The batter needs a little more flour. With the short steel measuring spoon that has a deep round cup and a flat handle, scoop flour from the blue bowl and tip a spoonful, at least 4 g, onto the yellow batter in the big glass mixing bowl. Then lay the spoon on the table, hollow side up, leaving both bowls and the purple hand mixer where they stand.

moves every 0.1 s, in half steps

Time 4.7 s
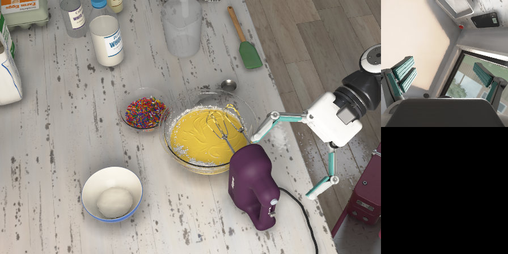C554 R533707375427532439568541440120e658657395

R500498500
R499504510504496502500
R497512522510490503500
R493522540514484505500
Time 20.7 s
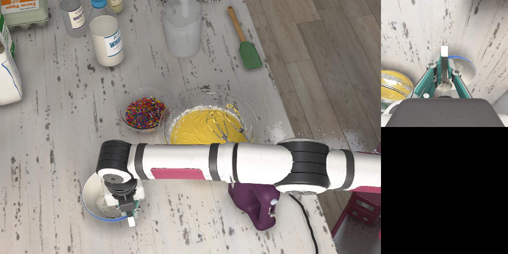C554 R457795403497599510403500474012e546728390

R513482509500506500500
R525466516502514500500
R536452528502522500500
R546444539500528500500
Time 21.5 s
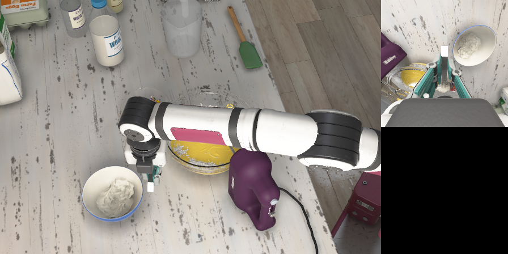C554 R472778419500599510400499509012e556705390

R542458561498528502500
R539460557492524505500
R533460548485520509500
R527460542479516515500
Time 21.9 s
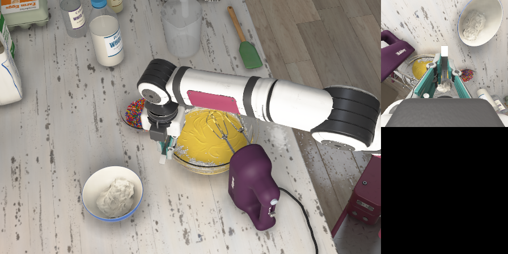C554 R480770431498600504404497528012e561696395

R520464531475512518500
R515468523473510518500
R507472516471510520500
R503476512471510520500
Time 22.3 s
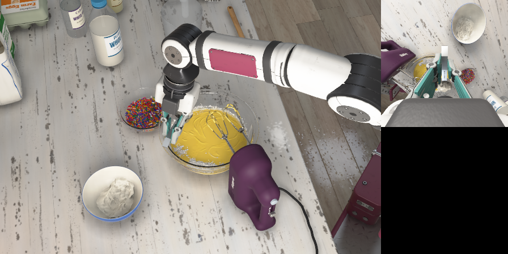C554 R483764437483597485408490538012e569688405

R503476510471510520500
R503478512469508520500
R505478514469508520500
R507480514469508518500
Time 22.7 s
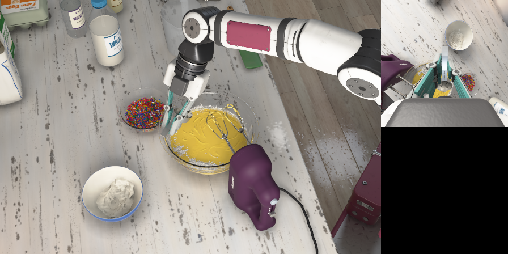C554 R483760439468588465413486546012e574684414

R509480515469508518500
R509482517469506518500
R509484521467506518500
R513486523467506518500
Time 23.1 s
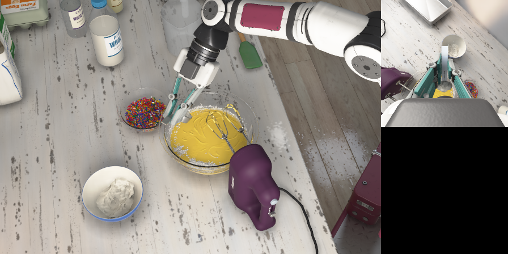C554 R484757443455572448417487554012e578684424

R515486523467506518500e509514543
R515486523467504516500
R514490525467504516500
R516490527467504516500
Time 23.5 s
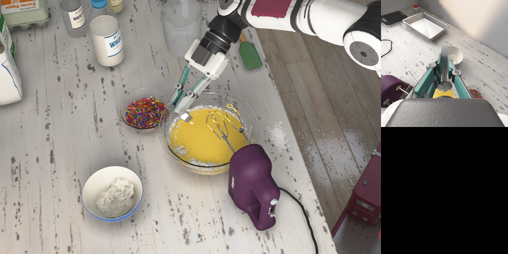C554 R487754448444551434421492560012e580688434

R516492525467502516500
R516496527465502516500
R516496527465502518500
R516498527467502516500
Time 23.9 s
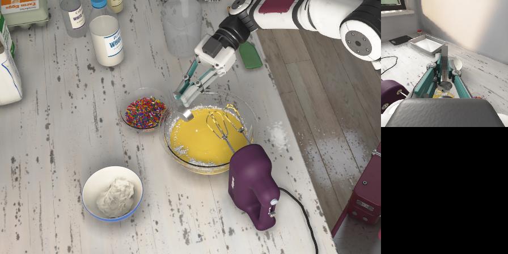C554 R490754454438526426423498563012e581695445

R516500525467500514500
R516500525467500514500
R517500523469500514500
R515502523471500514500
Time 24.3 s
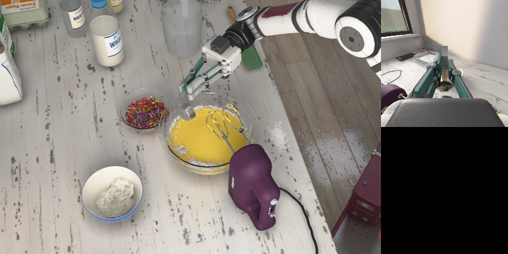C554 R493754460437501423423505563012e582704455

R513504521473498514500
R513504519473498512500
R513504519473498512500e507550541
R513504519473498512500e515554545
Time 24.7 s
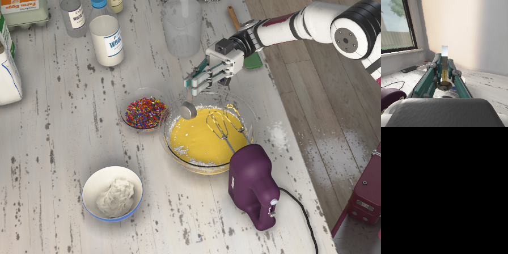C554 R495756465439479424421511561012e582714463

R513506521475498512500e519558545
R511506515477498513500e518556539
R509504513479498511500e512548531
R507502510486498507500e507536520
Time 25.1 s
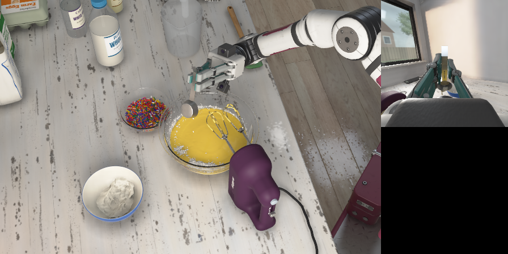C554 R497758468443461428419514557012e586726472

hold
hold
R502496498500500500500
R502498498
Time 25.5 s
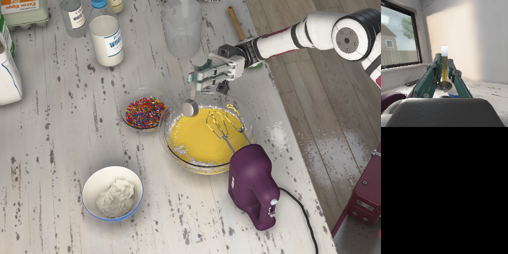C554 R497758469444458429419514556012e587728473

hold
hold
hold
R502498498
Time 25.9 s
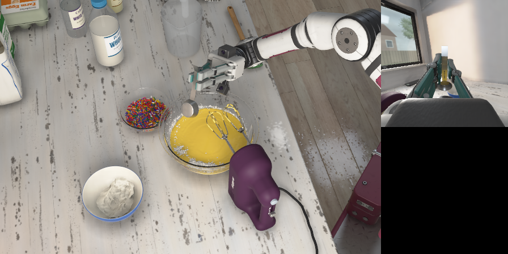C554 R497758469443458429419514556012e587728473

hold
hold
hold
R502496498
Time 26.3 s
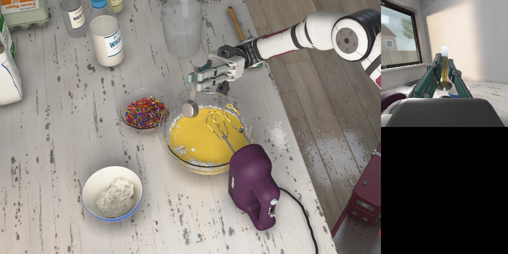C554 R497758469444458429419515556012e587728473

hold
hold
hold
hold
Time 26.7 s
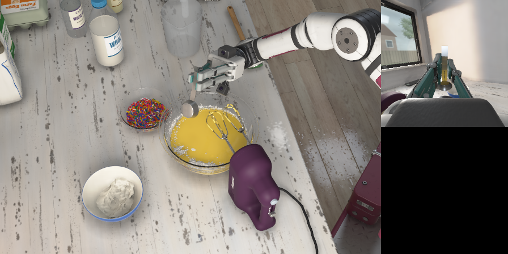C554 R497758469443458429419515556012e587728473

hold
hold
hold
hold
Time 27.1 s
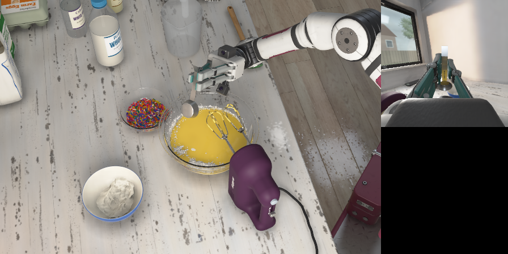C554 R497758469443458429419514556012e587728473

hold
hold
hold
hold
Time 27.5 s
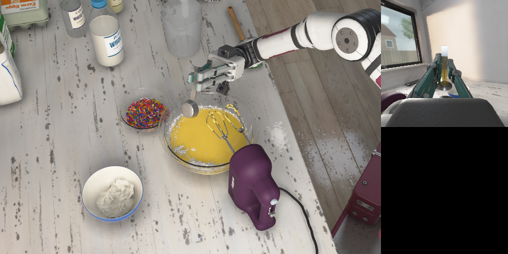C554 R497758469443458429419514556012e587728473

hold
hold
hold
hold
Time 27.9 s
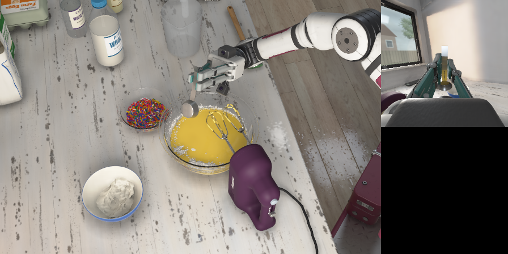C554 R497758469443458429419514556012e587728473

R502496504502502494500e512494505
R501494512509502487500e526480508
R503492522515504477500e524464504
R504492528518506471500
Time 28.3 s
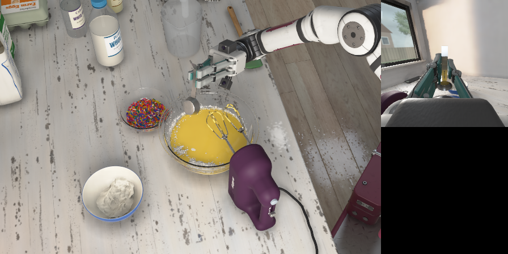C554 R497758472439468428421519559012e590724474

R506498528518506469500
R506500530518506469500
R508502533520508469500
R508502533520508469500
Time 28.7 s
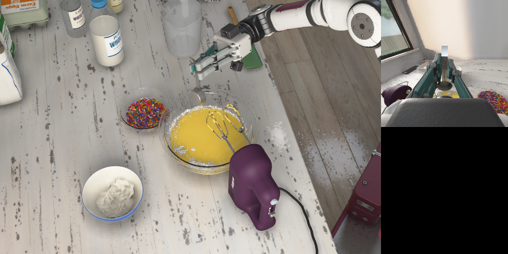C554 R498758479431494428430528566012e593714471

R510504531518506469500
R510508531518506469500
R512512533520506469500
R512512533520506469500
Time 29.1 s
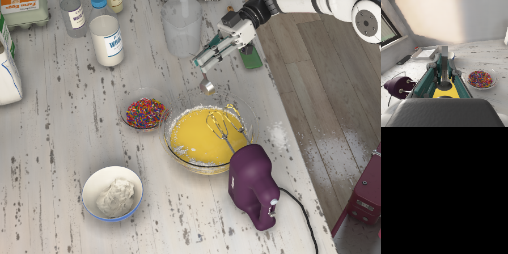C554 R500761486429520433440533573012e593707467

R512516531520508471500
R512516531520508471500
R514518531518506469500
R514520531518506469500
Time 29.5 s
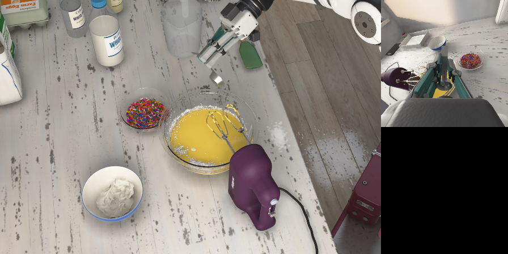C554 R503765493433545441452534581012e591704463

R516524531520508469500
R514528529520508469500
R512534529520506469500
R512540529520506469500
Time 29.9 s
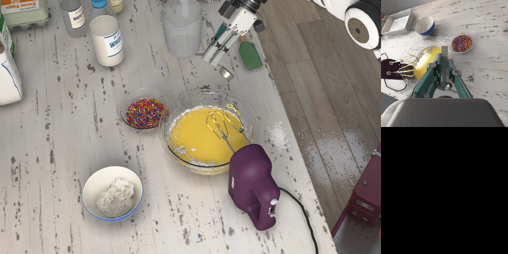C554 R505772500444567452464532588012e587704460

R512544525520508469500
R510546525520508469500
R509550521520506469500
R507554518520506469500
